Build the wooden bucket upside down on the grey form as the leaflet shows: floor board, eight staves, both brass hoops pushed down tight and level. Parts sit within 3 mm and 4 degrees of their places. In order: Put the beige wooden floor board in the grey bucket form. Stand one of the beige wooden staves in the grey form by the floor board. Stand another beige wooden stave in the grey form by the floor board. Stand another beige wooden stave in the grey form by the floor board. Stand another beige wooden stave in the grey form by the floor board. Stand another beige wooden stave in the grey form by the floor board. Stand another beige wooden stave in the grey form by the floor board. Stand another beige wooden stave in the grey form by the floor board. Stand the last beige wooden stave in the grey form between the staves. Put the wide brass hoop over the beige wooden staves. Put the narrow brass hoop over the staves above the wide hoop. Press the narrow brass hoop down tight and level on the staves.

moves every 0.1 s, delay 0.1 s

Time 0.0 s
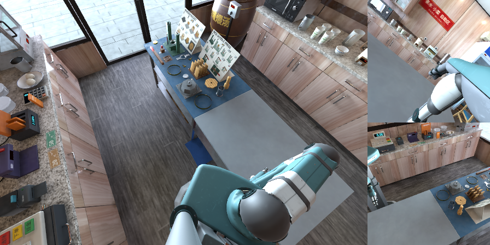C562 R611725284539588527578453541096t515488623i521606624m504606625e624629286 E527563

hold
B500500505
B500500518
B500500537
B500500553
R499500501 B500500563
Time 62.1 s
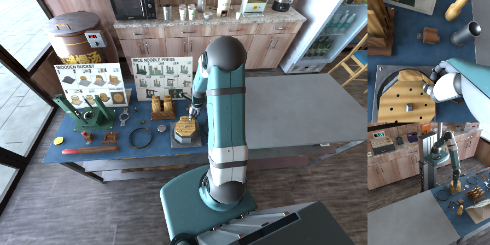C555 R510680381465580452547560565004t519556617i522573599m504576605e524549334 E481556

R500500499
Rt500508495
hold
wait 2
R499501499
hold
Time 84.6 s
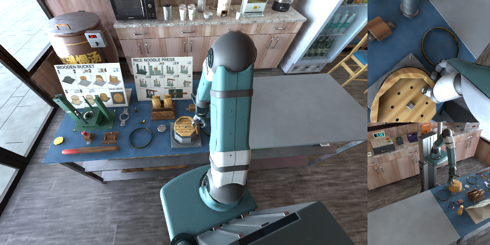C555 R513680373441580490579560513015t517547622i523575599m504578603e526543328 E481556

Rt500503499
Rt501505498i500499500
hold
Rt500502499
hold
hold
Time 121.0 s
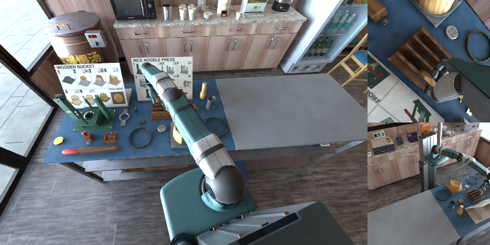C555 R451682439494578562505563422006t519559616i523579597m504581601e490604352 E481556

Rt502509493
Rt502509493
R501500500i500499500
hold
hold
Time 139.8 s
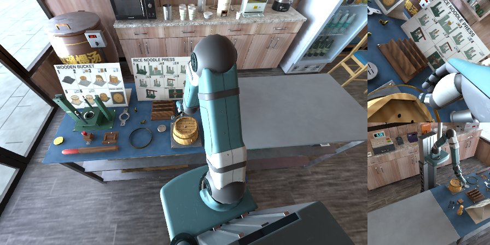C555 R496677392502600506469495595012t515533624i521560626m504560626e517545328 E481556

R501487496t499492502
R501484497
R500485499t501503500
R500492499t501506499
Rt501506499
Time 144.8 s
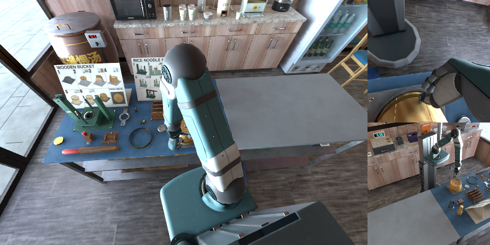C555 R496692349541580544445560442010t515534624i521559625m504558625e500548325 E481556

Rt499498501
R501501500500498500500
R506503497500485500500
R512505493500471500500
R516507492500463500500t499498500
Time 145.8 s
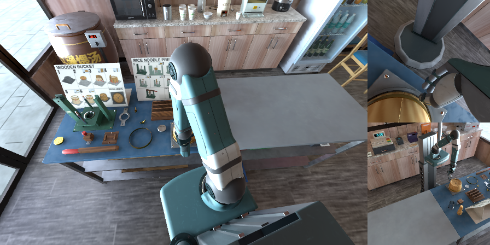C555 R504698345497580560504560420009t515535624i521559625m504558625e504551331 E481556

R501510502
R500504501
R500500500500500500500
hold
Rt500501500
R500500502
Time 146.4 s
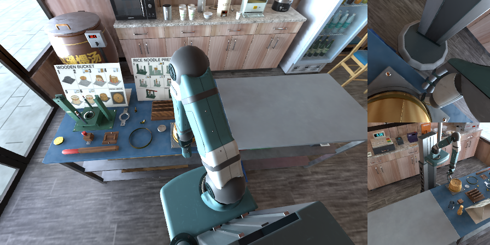C555 R504701346496580560506560420009t515535624i521559625m504558625e503553333 E481556

R500500504
R500501504
R500501503
R500500502
R500499502t500499501
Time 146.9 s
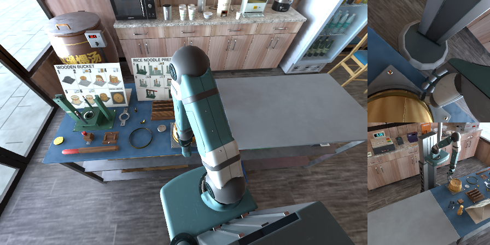C555 R504701347496580560506560420007t515536624i521559625m504558625e504553334 E481556

hold
R500499501
R500499501t500497501
Rt500496501
R500499498t500495501
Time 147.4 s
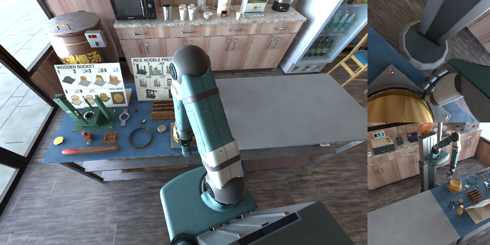C555 R504700347496580560506560420006t515538624i521559625m504558625e504553333 E481556

R500499495
Rt500495501
R500500497500499500500
R500500499t500501499
hold
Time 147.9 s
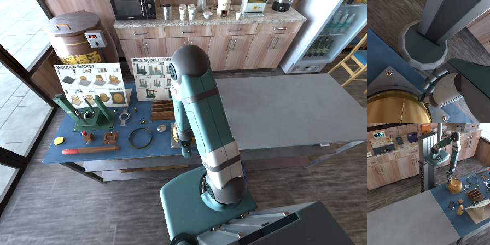C555 R504700346495580560506560420011t515533625i521559625m504558625e503553333 E481556

R500496499t500498499i500504500m500504500
R501475494498499499500t500497500
R500452489496499498500
R495441488496501497500
R487443491497505498500
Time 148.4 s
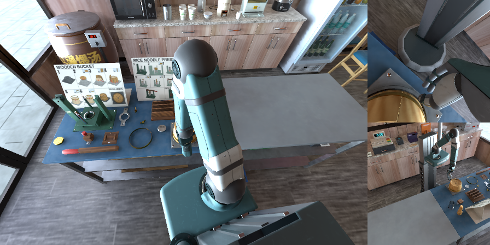C555 R504687343496582557508557418016t515532624i522563625m504562625e510539317 E481556

R470456502506516503500
R454472512513527510500
R444486519513535513500
R440494524508539514500
R438498525504542515500
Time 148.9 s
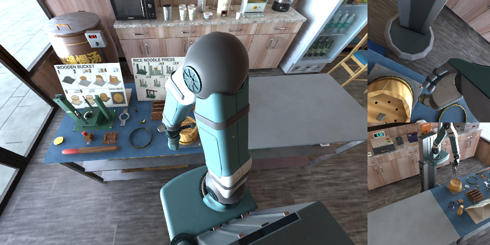C555 R485670348512574566469566431016t515531624i522563625m504562625e509534304 E481556

R438498525501544517500
R439498524500544518500
R441498524498543519500
R443498524497543520500
R445497524496542521500
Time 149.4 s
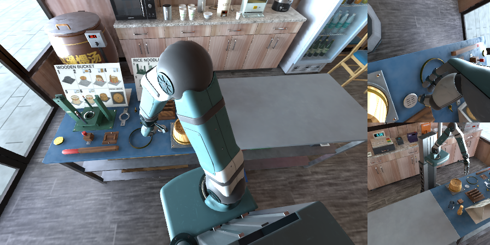C555 R456669360534582546414547479016t515531624i522563625m504562625e497540310 E481556

R446497524494541523500
R447498524493541523500
R449499524492540524500
R452503524491538525500
R458519521491533522500
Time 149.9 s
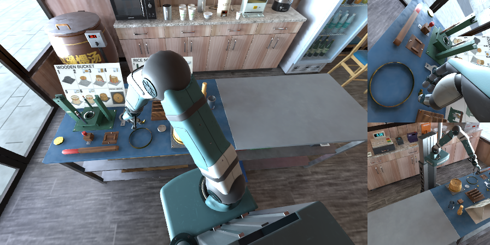C555 R429668372520597512411513543016t515531624i522563625m504562625e489549317 E481556

R467538516493525518500
R481553509496514511500
R493556503499506505500
R499538500
R501516500
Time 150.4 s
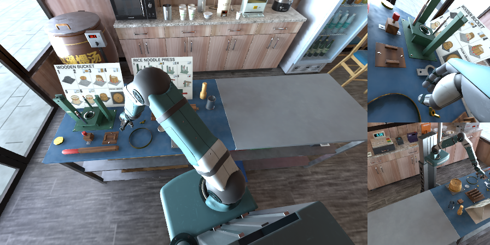C555 R417690377501600499426501568016t515531624i522563625m504562625e478566326 E481556

hold
hold
R499513500
R499525499
R499529499
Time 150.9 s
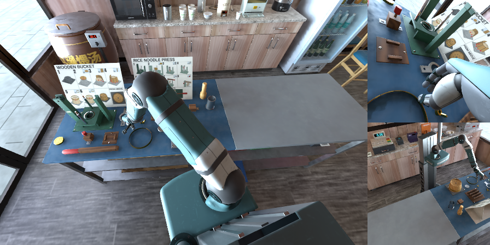C555 R417695377500600500426500568016t515531624i522563625m504562625e476570328 E481556

R500523499
R500513500
hold
hold
Rt500505500i500496500m500495500
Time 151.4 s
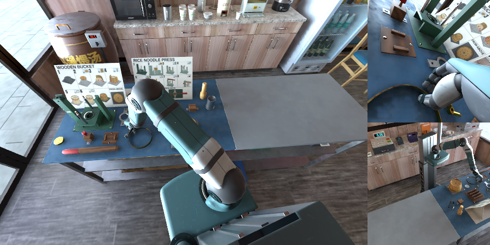C555 R417702377500600500426500568017t515531624i522563625m504562625e474575330 E481556

hold
Rt500506500i500496500m500495500
R500502500t500506500i500496500m500495500
Rt500506500i500496500m500495500
Rt500507499i500496500m500495500
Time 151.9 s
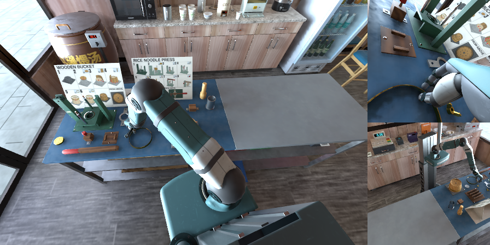C555 R417702377500600500426500568005t515535625i522556625m504554625e474574330 E481556

Rt500508499i500495500m500496500
Ri500495500
Rt501509497i499497498m500498498
Rt503522491i498489495m500493496
Rt505534483i498482490m501489494
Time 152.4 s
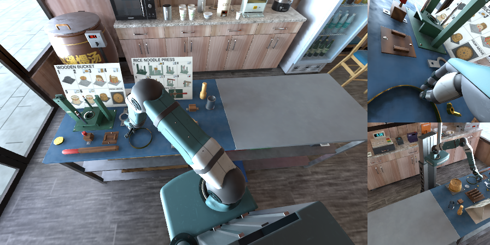C555 R417702377500600500426500568000t515540625i521552625m504552625e474574330 E481556

R500498501t505535481i499479489m501487493
R500481500t505535481m500487493
R500460500
R502448500i499480489
R505447500500501500500
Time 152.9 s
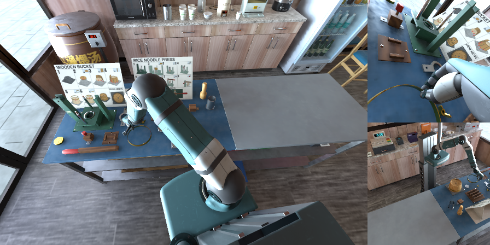C555 R417689377500600500426500568000t515541624i520551624m508551625e478565326 E481556

R512448502500502500500
R522451504500503500500t505536480i498482490m497486492
R538460506500506500500
R551472508500508500500
R560485509499510499500i498481490m502488494
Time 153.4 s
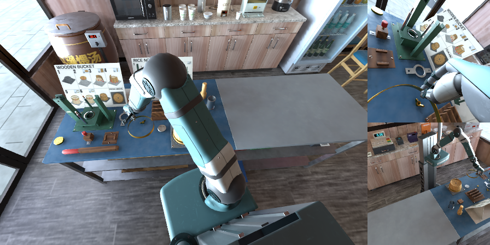C555 R432667379499600501432498574000t515541624i521551624m502550624e493547318 E481556

R564494511499512499500
R566499511500513500500
R567501511500513500500
R568501512500513499500
R568501512500514499500
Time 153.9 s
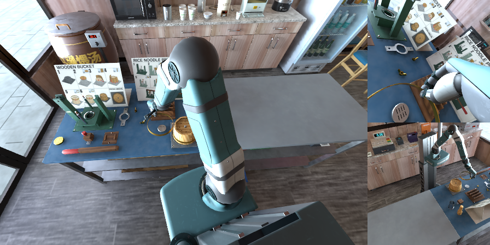C555 R464665384499600501450498587000t516541624i521552624m505551625e507540318 E481556

R568500512500515500500m500487492
R567502511500515499500
R559507511500513499500
R547512508500510499500t504535480i499480489m501489493
R528510505500506499500
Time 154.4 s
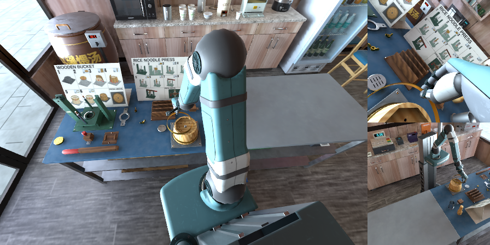C555 R494668388499600502472498596000t516541624i520552624m504550624e518539320 E481556

R513504503
hold
Rt503535481m499487493
hold
R501500500
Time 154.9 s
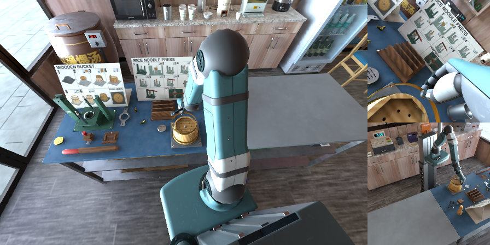C555 R497669389500600502474498597000t515542624i520552624m502550624e519539321 E481556

Rm503490495
hold
R501500500
hold
hold
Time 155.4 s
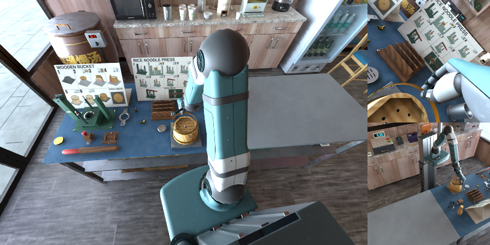C555 R497669389500600502474498597000t515542624i520552624m502551625e519539321 E481556

hold
R503506501503501501500
R506512501505501501500m503489494
R505516501
R503515500
R501509500t503535481m499487493
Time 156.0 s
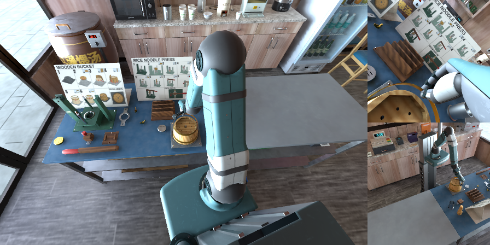C555 R499674390499600506475494597000t515541624i520552624m506551625e519543326 E481556

R500503500500500500500
R500500500
Ri499482490m497486491
Rt502528487i499486494m496489494
Rt500510497i500495498m500496498
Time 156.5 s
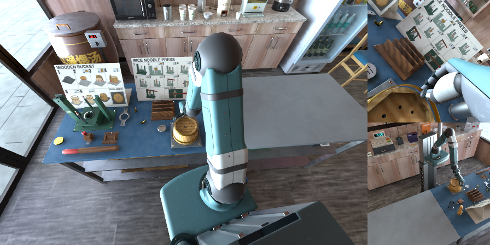C555 R499675390499600507475493597000t514541624i520551624m505551625e518543327 E481556

Rt501499500i500501500m505501501
Rt501497500i500502500m505504501
Rt500495499i500504499m503505500
Rt500493499i500508500m500507499
Rt500493500i500506501m498506500
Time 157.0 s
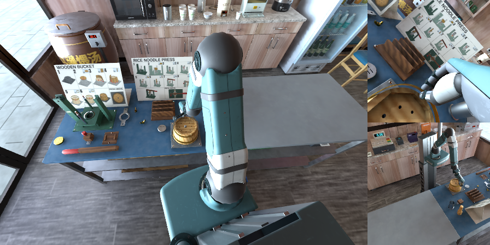C555 R499675390499600506475493597003t515537624i521555624m509555625e518543327 E481556

Rt500494500m497504500
Rt500499500i500501501
Rt500501500m498500500
Rm498500500
R500498500
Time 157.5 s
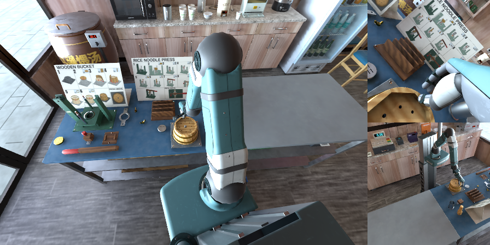C555 R499675390499600506475494597013t515532624i521560625m505561625e518543327 E481556

R500496499t500501500
R501492498
R501489497
R501485498
R500484498
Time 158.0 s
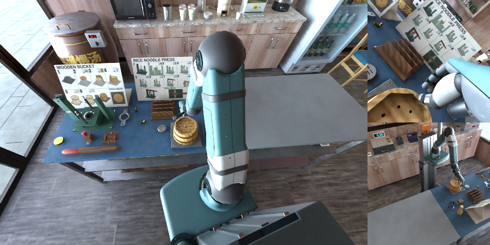C555 R499672389499600507475493597012t515533624i521560625m504561625e519540323 E481556

R500489499
hold
hold
R500500500
hold
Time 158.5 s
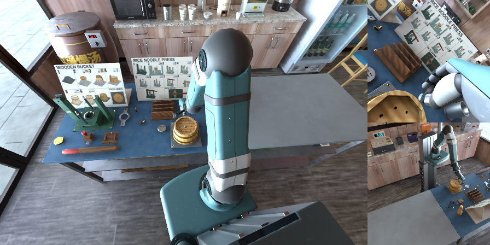C555 R499668389499600507475493597012t515533624i521560625m504561625e520539320 E481556

hold
hold
hold
R500499500
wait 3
R508501493492514508500t500502500i500498500m500499500
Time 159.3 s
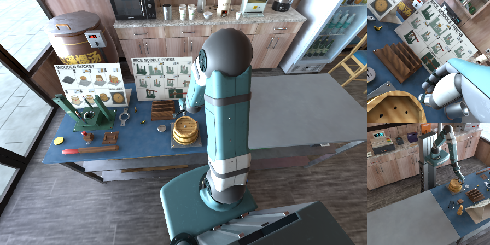C555 R499668389499600506475493597012t515533624i521560625m504561625e520538320 E481556

R516502486485528515500t501509498i500493498m500497499
R520502482482534517500t500503499i500497499m500499499
R521503482482535516500t501509497i500494498m500496499
R521503481482536514500t500499500i500501500m500500501
R521503481482537513500t500505499i500497499m500498500
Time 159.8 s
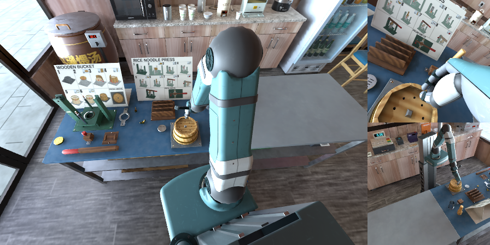C555 R506669380472595488524520595000t516541622i521554624m504557624e525536317 E481556

R521503481483538512500t501509497i500494498m500497498
R520503480483539510500t501508497i500495498m500497498
R521503479484539509500t499493503i500505502m500502501
R521503479484539507500
R520503478484540505500
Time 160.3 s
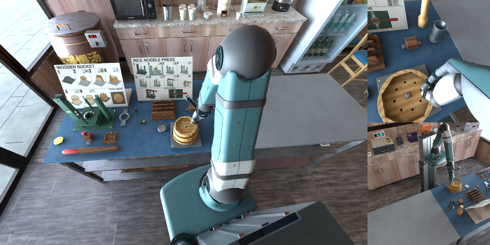C555 R515670369445583491570552549001t515540623i521555625m504556624e528535314 E481556

R518506479485539504500
R514520483488531502500
R509533489491522501500
R504531496495512500500
R501519499498504500500
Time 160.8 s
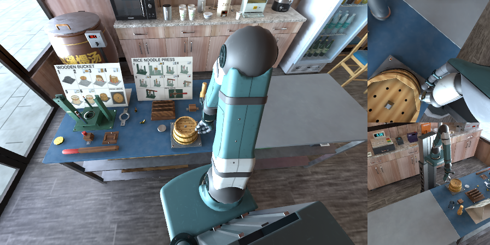C555 R522679361440580506580560494009t514534625i521558625m504558625e530538320 E481556

R499502499500500500500t501502499i500499500m500499500
hold
hold
R500500500500500500500t501503500
hold
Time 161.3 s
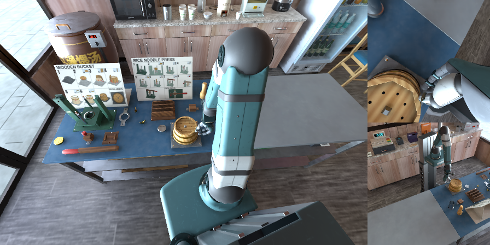C555 R521679362440580506580560494008t514534625i521557625m504557625e530539321 E481556

R500501501t501504499
R501504501499501500500t501504499
R502507500t501505499
R500509500499501500500
R498511501t502509498
